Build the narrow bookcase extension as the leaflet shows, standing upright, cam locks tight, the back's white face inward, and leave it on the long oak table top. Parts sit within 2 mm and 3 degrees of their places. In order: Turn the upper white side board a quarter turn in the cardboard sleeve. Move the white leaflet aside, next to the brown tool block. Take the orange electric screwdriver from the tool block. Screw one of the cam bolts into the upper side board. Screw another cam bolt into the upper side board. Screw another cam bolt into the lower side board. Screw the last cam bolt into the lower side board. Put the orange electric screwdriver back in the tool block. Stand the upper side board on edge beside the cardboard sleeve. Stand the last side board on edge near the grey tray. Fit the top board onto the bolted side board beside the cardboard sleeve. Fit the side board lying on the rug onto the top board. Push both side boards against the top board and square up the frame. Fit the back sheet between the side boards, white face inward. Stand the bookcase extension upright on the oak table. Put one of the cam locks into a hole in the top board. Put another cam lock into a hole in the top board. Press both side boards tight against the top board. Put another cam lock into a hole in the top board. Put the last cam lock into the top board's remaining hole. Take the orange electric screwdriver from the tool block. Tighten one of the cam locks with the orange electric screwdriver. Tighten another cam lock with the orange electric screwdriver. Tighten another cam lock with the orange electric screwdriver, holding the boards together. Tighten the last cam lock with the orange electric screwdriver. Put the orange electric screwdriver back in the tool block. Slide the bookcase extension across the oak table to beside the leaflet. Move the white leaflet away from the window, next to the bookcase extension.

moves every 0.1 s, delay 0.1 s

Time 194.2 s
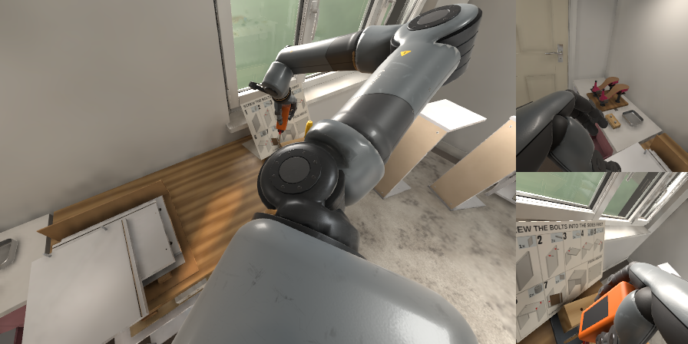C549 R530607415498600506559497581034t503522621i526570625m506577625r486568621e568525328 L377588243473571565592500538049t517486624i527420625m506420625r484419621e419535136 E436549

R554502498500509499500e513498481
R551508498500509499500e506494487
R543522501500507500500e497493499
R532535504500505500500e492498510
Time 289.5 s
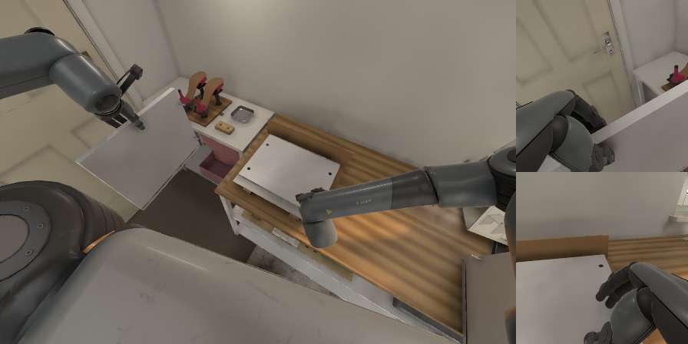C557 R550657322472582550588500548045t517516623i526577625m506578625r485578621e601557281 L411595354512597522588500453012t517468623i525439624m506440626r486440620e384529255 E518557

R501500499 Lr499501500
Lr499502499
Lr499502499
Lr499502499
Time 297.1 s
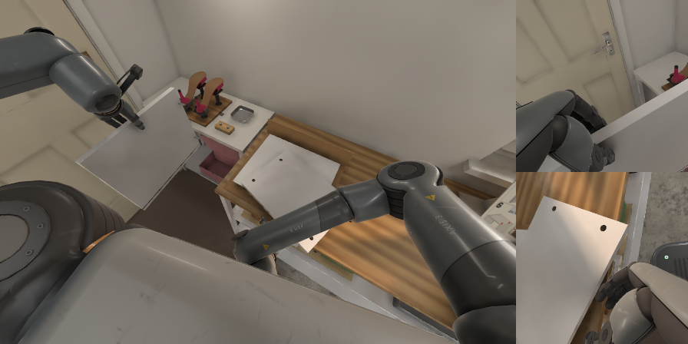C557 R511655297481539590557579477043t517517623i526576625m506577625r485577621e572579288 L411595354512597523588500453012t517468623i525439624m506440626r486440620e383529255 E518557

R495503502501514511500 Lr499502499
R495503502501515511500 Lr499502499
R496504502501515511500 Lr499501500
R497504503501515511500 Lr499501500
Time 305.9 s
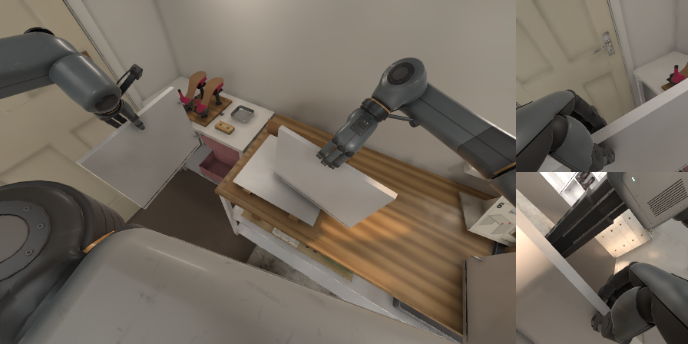C557 R559604329482597516433499426012t517540622i525568624m506569623r485569620e616564264 L411595354512597522588500453012t517468623i525439624m506440626r486440620e383529255 E518557

R549489493501491499500 Lr499501500
R548489493500491499500 Lr499501500
R548490492500491500500e507478494 Lr499501500
R548490492500492500500e507469495 Lr499502500
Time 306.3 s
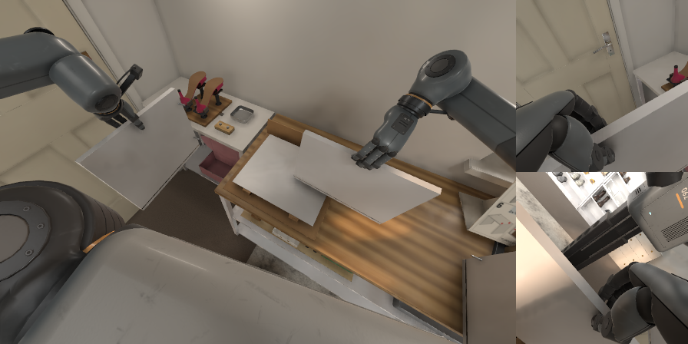C557 R581601326480597513444500417012t517540622i525568624m506569624r486568620e619560259 L410595353512597522588500453012t517468623i525439624m506440626r486440620e383529255 E518557

R548489492500492499500e505466495 Lr499502500
R548489492500491499500e501468497 Lr499502499
R546489492500491500500e500474499 Lr499502499
R543490493500492500500e498478501 Lr499502499
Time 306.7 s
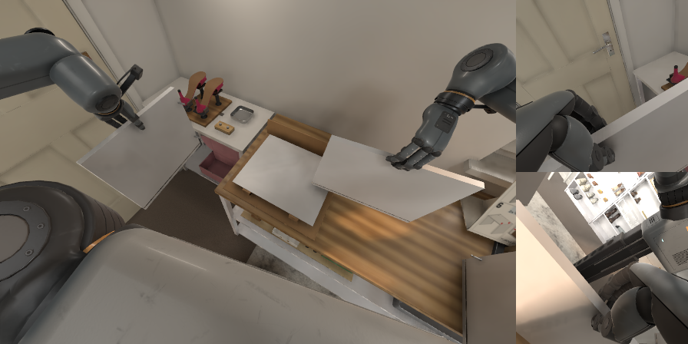C557 R601598323478597511455500410012t517540622i525568624m506569624r486568620e621547257 L410595354512597522588500453012t517468623i525439624m506440626r486440620e383529255 E518557

R537491494500494499500e496476504 Lr499501500
R527493494500496499500e496480503 Lr499501500
R517493496501497499500e497485503 Lr499501500
Re498490502 Lr499502499
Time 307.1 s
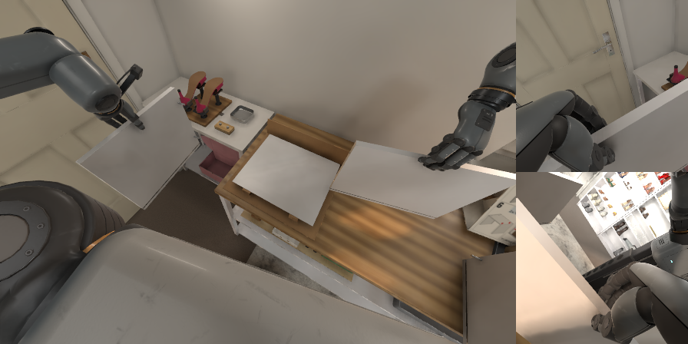C557 R617595321477597508464499407012t517540622i525568624m506569624r486568620e620539258 L410595353512597522588500453012t517468623i525439624m506440626r486440620e383529255 E518557

Lr499502499
R499497497 Lr499502499
R500497497500500500500 Lr499501500
Lr499501500 B500500497
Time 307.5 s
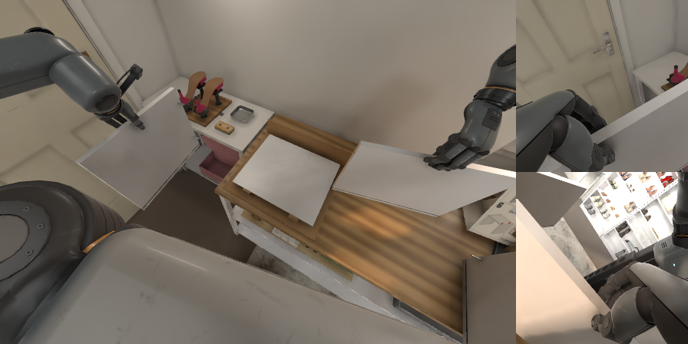C557 R619595321478597509466500406012t517540622i525568624m506569624r486567620e620537258 L410595353512597522588500453012t517468623i525439624m506440626r486440620e383529255 E518557

Rt504530485i499481494m500492497r500499501 Lr499501500 B500500484
Lr499502499 B500500465
R502496496 L502496498r499502499 B500500448
R504497495 Li499516494r499501500 B500500443
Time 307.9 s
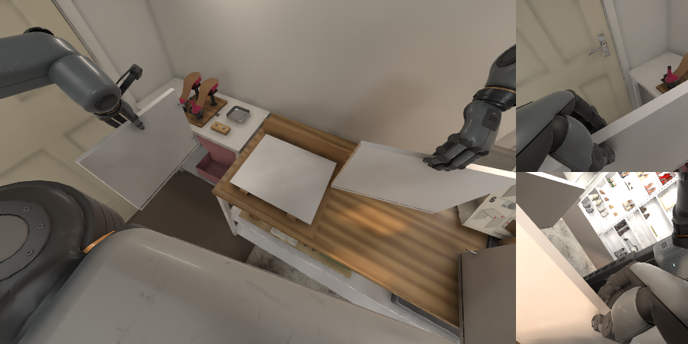C557 R620595321478597508466500406012t517540623i525568624m506569624r486568621e620537259 L411595353512597522588499453012t517468623i525439624m506440626r486440620e384529254 E518557

Lr499501500 B500500450
R501497497r500497500 Lr499501500 B500500466
Lr499502499 B500500486
R494494500 L493499497m500514493r499502499
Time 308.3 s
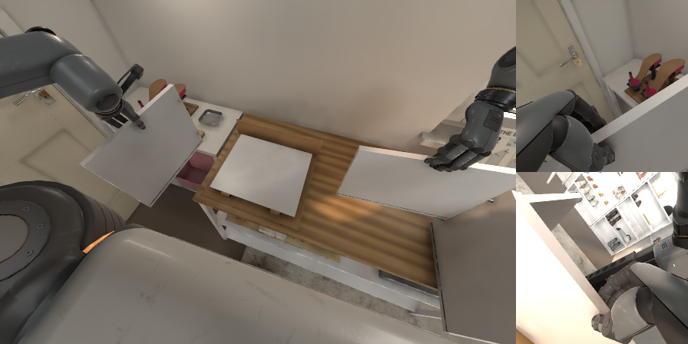C557 R620596320477597508465500406012t517540623i525568624m506569624r486567621e618537258 L411594354512597522588500453012t517468623i525439624m506440626r486440620e382529255 E518557

L493499497r499502499
Rm500491497r500498500 Lr499502500
Lr499501500
Lr499501500
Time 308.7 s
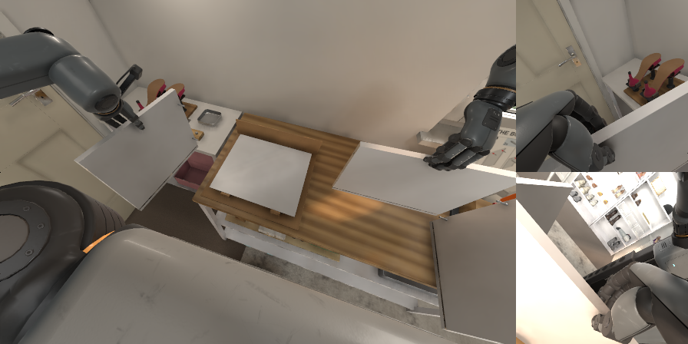C557 R620595321477597508466500406012t517540623i525568624m506569624r486566621e620537258 L410595353512597522588499453012t517468623i525439625m506440626r486440620e384529254 E518557

Lm500513494r499502500
Lr499502499
Lr499502499
Lr499502499
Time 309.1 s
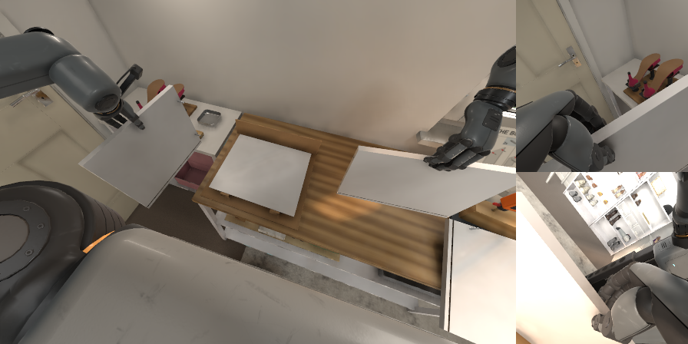C557 R619595321477597508465500406012t517540623i525568624m506569624r486566621e619537259 L410594354512597522588500453012t517468623i525439625m506440626r486440621e383529255 E518557

R499498497 L499497497r499502500
R501498497 Li499517493r499501500
R502494497e500494500 L501492497t505466484i499517493r499501500e500497498
R501486497e500486499 L500485498i499517493r499502499e500490497
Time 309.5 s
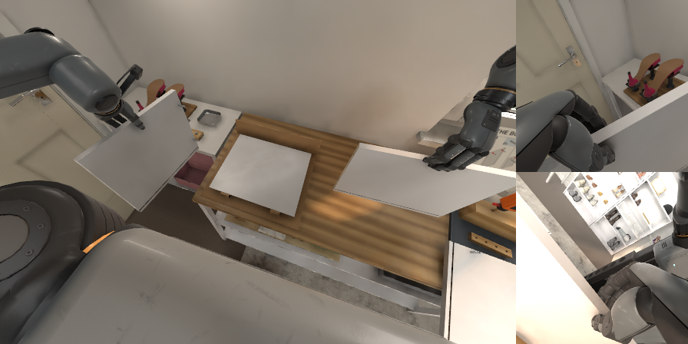C557 R620596321477597508465500406012t517540623i525568624m506569624r486566621e620537259 L410595353512597522588500453012t517468623i525439625m506440626r486440620e383529255 E518557

R500478498e500479499 L499479498r499502499e500483497
R499475498e500476500 L499477497r499502499e500479497
R499478497e500478500 L499479497i499516494r499502499e500481498
R500486497e500487499 L499486497i499516494r499502499e501488500
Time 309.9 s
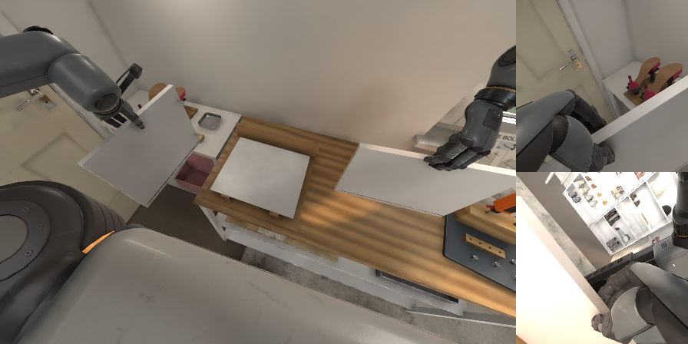C557 R620595321477597508465500406012t517540623i525568624m506569624r486566621e620537258 L410594354512597523588500453012t517468623i525439624m506440626r486440620e383529254 E518557

Re500494499 L500493497r499501500e501496499
Lr499501500e500501497
R500496498 Lr499501500
Lr499502500
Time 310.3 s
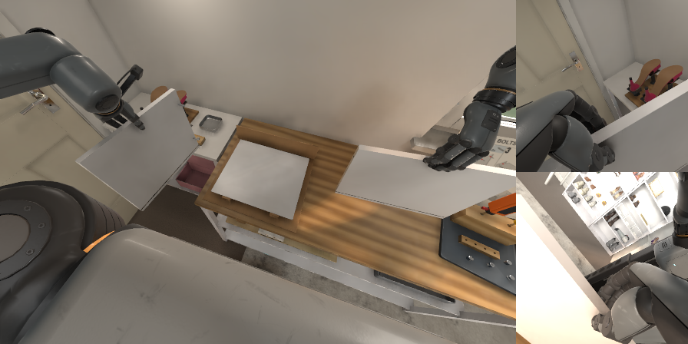C557 R620596321477597508465500406012t517540623i525568624m506569624r486566621e619538259 L411595353512597522588500453012t517468623i525439625m506440626r486440620e383529255 E518557

Lr499502499
Lr499502499 E492500
Lr499502499 E470500
Lr499501500 E438501
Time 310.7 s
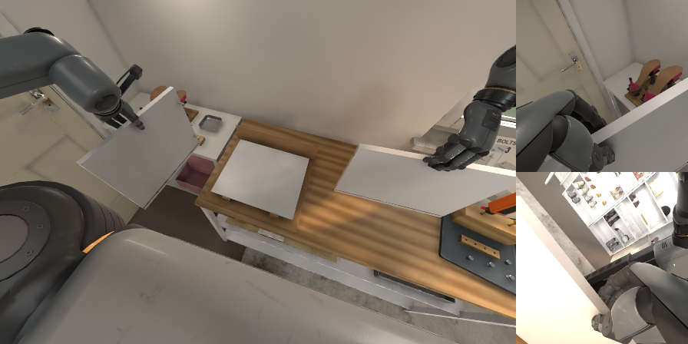C557 R619596322477597508466500406012t517540623i525568624m506569624r486566621e620537259 L410595353512597523589500454012t517468623i525439625m506440626r486440620e383529254 E518557

Lr499501500 E404502
Lr499501500 E378503
Lr499502499 E366503
Lr499502499 E368503
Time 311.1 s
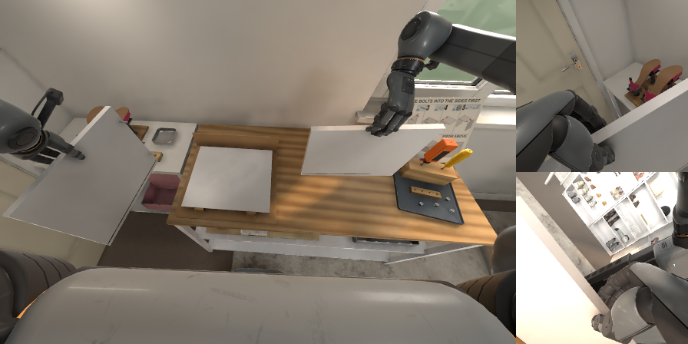C557 R582596356476597500500500400012t517540623i525568624m506569624r486566621e603537298 L374595314504597525599500486012t517468623i525439625m506440626r486440620e383529212 E498557

Lr499502499 E385503
Lr499501500 E415502
Lr499501500
Lr499501500
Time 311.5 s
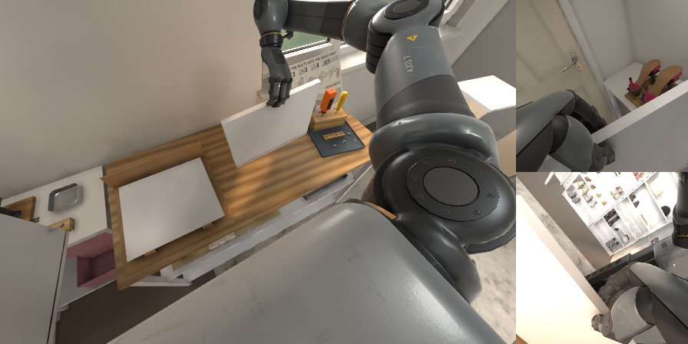C558 R510595379479597488550500413012t517540623i525568624m506569624r486566621e557537339 L350594240491597524593500537012t517468623i525439625m506440626r486440620e408528156 E468558

Lr499502500
Lr499502499
Lr499502499
Lr499502499
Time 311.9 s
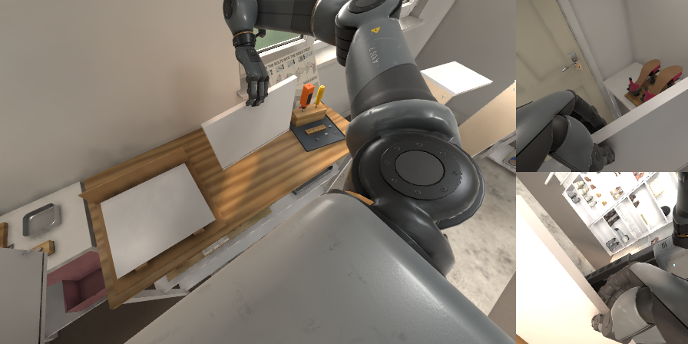C558 R499595380480597486556500417012t517540623i525568624m506569624r486566621e549537343 L350594229489597523590500544012t517468623i525439625m506440626r486440620e414528149 E464558

Lr499501500
R502498498 L503495499r499501500
R502505499499500500500 L509490503r499501500
R503512500498500501500 L517483508r499502499
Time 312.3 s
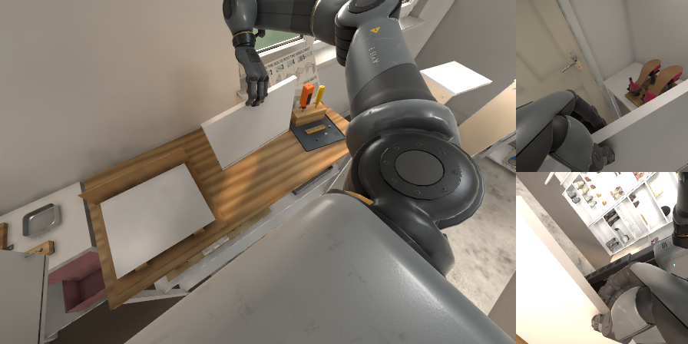C558 R498595380480597486556500417012t517540623i525568624m506569624r486566621e549537343 L350594229489597523590500544012t517468623i525439625m506440626r486440620e414528149 E464558

R504517501498500502500 L525476514500499500500r499502499
R504519501498500502500 L531470518r499502499
R504519501497501501500 L535466520500499501500r499501500
R503518501497501501500 L537465522i499517493r499501500e484501513
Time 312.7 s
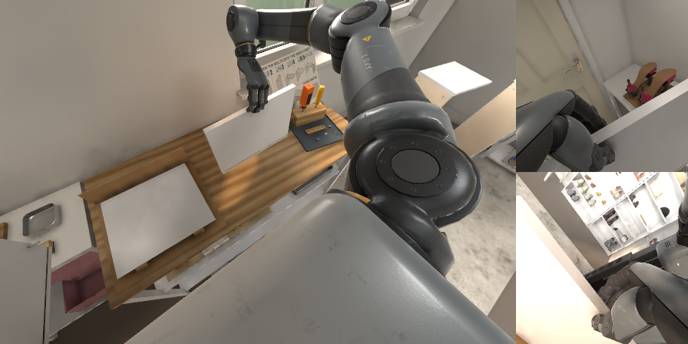C558 R499604380478596483556498417012t517540623i525568624m506569624r486566621e548542344 L359586235488597523589500545012t517468623i525439625m506440626r486440620e413528150 E464558

R503519500497500501500 L539467523500499500500i499517493r499501500
R502518500498500501500 L540471524500499500500r499502500
R502514500498500502500 L542477526500499500500r499502499
R502509500 L545484527500499500500r499502499
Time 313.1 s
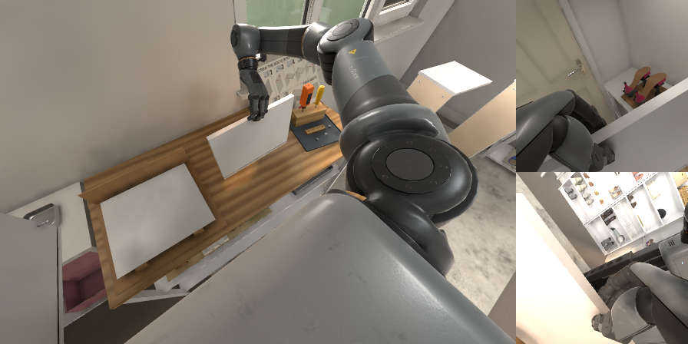C558 R499613381477595479556495417012t517540623i525568624m506569624r486566621e545548345 L375573246487597522589501546012t517468623i525439624m506440626r486440620e404526158 E464558

L547492528500499500500r499502499
R502498499500500500500 L547498529500499500500m500513494r499501500
L546502528500499500500r499501500e478485566
L546505528500499500500r499501500e486483569
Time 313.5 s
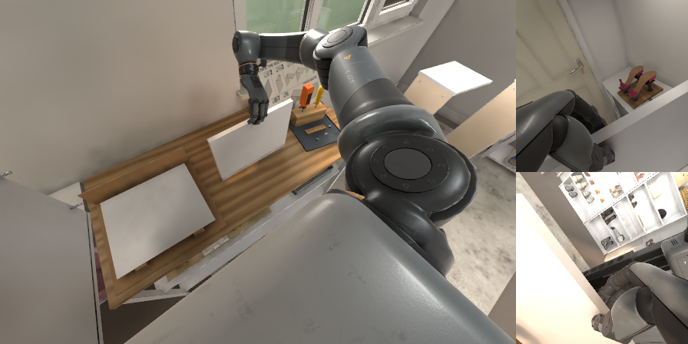C558 R499616381475594478556495417012t517540623i525568624m506569624r486566621e544550344 L394569259486597522588502548012t517468623i525439624m506440626r486440620e391520179 E464558

L546505528500499500500r499502499e498477570
L547505528500499500500r499502499e510471569
L547504527500499500500r499502499e520469564
L546505526500499500500r499501500e531467559
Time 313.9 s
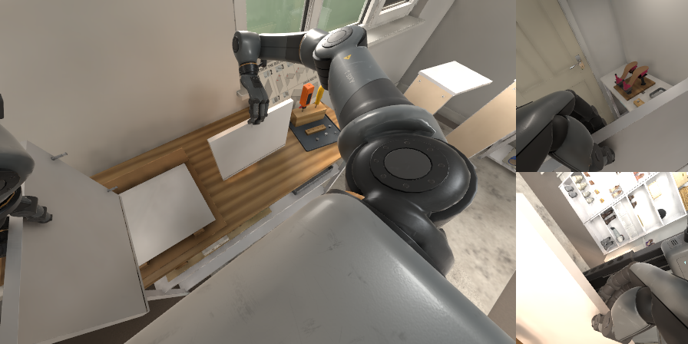C558 R499617381476594478556495417012t517540623i525568624m506569624r486566621e544550344 L414573272485597521587503549012t517468623i525439624m506440626r486440620e389511210 E464558

L545507525500499500500r499501500e539467553
L543510525500499500500r499501500e543474550
L541515524r499502499e539489547
Rt505530485r499498500 L539520523501499499500r499502499e532504545
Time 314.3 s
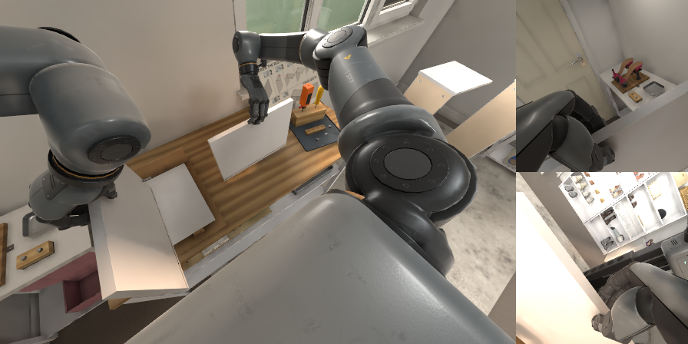C558 R499617381476594478556495417012t517540623i525568624m506569624r486566621e543550344 L433577285483597519586505551012t517468623i525439624m506440626r486440620e404499236 E464558

Rr499498500 L536525521r499502499e529512542
Rr499498500 L533529519500500499500r499501500e528516539
Rr499499500 L530531517500500500500r499501500e527519535
Rr499499500 L529532516r499501500e527523532
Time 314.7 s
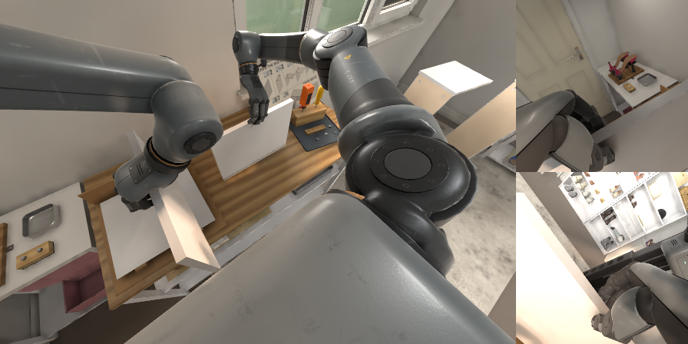C558 R499617381476594478556495417012t517540623i525568624m506569624r486565621e543550344 L449589295483597519585505552012t517468623i525439624m506440626r486440620e418504256 E464558

Rr499500500 L529533516r499502499e527524528
Rr499499500 L528532516r499502499e528525525
Rr499499500 L526529514501500499500r499502499e527523520
Rr499499500 L522524512r499501500e523520515
